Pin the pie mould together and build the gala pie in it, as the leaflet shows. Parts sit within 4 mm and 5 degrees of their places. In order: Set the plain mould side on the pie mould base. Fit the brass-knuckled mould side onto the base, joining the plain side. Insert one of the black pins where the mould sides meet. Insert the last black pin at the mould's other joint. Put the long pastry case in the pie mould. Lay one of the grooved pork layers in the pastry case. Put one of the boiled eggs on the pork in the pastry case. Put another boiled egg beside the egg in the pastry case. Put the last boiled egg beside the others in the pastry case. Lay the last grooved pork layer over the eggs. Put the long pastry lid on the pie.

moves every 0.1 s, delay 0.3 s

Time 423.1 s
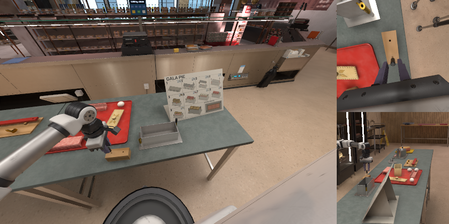C543 R436623314500600500520500402025e411567226

R500500500500500500494
hold
hold
hold
R500500500500500500494
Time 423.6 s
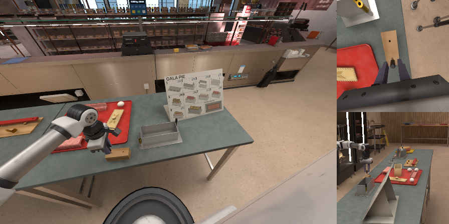C543 R436625314500600500520500402025e410569226

hold
R500500500500500500495
hold
hold
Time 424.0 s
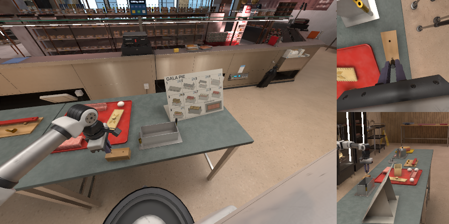C543 R436625314500600500520500402013e410569226

hold
R500489500500500500496
R500477500
R501464500
R504456502
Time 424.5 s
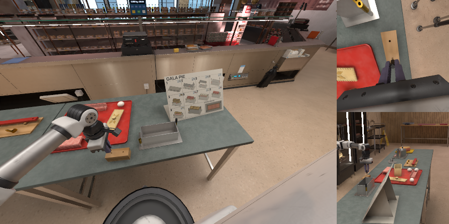C543 R436625314500600500520500402011e410569226

R513452506
R523454511
R536466517
R546480521
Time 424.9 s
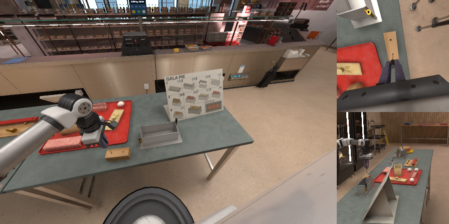C543 R436612314500600500520500402011e411562227

R551490524
R550495524
R542508520
R531521514
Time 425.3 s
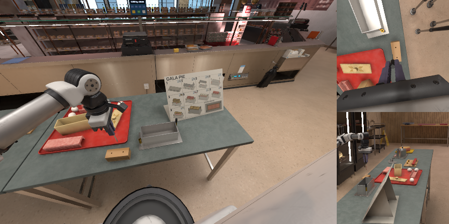C543 R449597320499600500520500402011e412552239

R517527508
R507524503
R501514501
R500505500
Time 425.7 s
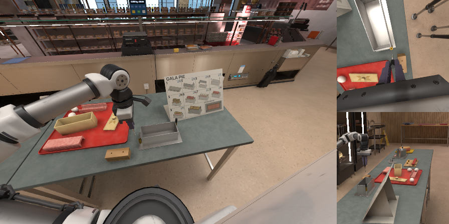C543 R466600328499600500520500402011e414548255

hold
hold
R500501500
R500503500500500499500
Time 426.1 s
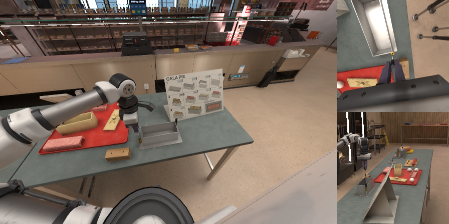C543 R468606329500600500520500402011e414551257

R500505500
R499505500
R500506500
R500507500
R500510500
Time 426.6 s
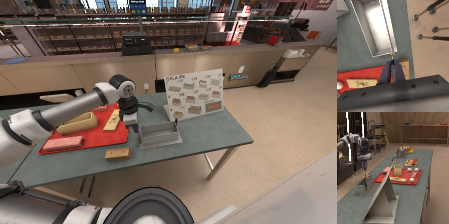C543 R468608329500600500520500402011e413551256

R500513500
R500516500
R500518500
R500519500
